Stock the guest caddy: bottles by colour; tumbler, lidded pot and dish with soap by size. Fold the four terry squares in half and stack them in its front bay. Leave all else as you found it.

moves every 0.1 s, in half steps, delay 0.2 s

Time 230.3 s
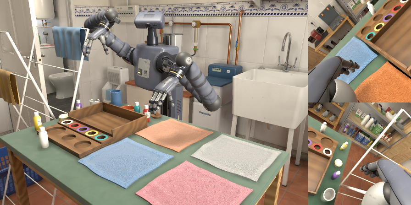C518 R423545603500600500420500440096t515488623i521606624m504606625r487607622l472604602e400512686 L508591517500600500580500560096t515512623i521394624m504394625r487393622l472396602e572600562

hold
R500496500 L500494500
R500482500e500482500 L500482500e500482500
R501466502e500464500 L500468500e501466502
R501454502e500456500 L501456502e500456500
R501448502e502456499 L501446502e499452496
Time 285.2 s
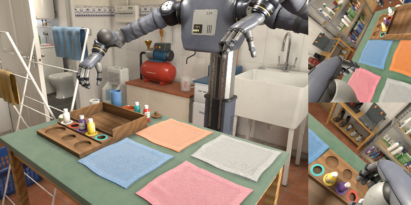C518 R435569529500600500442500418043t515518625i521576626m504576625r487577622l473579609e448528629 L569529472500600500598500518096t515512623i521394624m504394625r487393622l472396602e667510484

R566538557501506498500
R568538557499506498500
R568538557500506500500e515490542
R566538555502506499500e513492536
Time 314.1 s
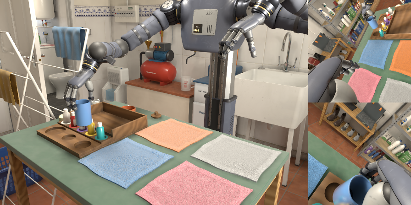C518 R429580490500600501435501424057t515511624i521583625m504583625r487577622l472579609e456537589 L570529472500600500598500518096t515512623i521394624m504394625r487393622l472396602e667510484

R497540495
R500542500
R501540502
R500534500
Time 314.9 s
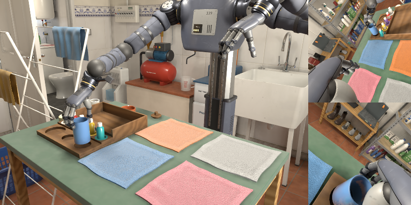C518 R428596485500600500435500424057t515511624i521583625m504583626r487577622l472579609e461541583 L569529472500600500598500518096t515512623i521394624m504394625r487393622l472396602e667510484

hold
hold
hold
R500502500
R500504500
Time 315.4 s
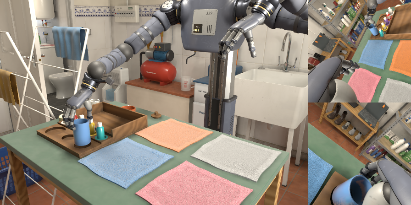C518 R428597485500600500435500424057t515511624i521583625m504583626r487577622l472579609e462541583 L569529472500600500598500518096t515512623i521394624m504394625r487393622l472396602e667510484

R501510502
R501514502
R500516500
R500516500
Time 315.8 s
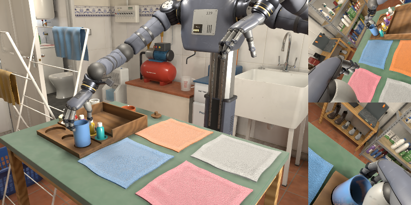C518 R428598485500600500435500424057t515511624i521583625m504583626r487577622l472579609e462542582 L569529472500600500598500518096t515512623i521394624m504394625r487393622l472396602e667510484

R500512500e498498499
R500506500
hold
hold
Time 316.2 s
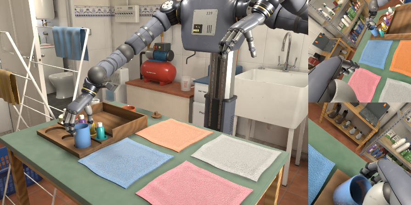C518 R428602485500600500435500424057t515511624i521583625m504583626r487577622l472579609e463542582 L570529472500600500598500518096t515512623i521394624m504394625r487393622l472396602e667510484

R499502502t500506500i500496500m500498500
Rt501500500i500499500m500499500
Rt500498500i500502500m500502500r500502500l500502500
Rt500497500i500503500m500503500r500503500l500503500
Rt499497500i500504500m500504500r500505500l500505500
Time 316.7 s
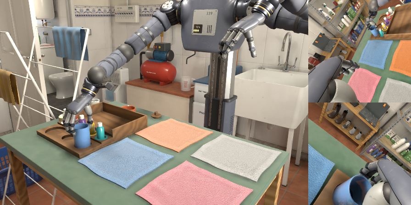C518 R428602485500600500435500424058t515510624i521583625m504583626r487577622l472579609e462542582 L570529472500600500598500518096t515512623i521394624m504394625r487393622l472396602e667510484

R500500500t500493500i500507500m500508500r500512500l500510500
Rt500493500r500513500l501510499
Rt500495500l501506499
Rl500504498
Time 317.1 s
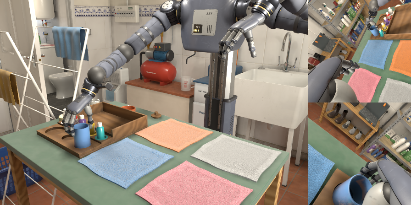C518 R428603485500600500435500424070t515504625i521590625m504590626r487586622l472588609e462542582 L569529472500600500598500518096t515512623i521394624m504394625r487393622l472396602e667510484

Ri500501500
hold
hold
R500490500
R500478500
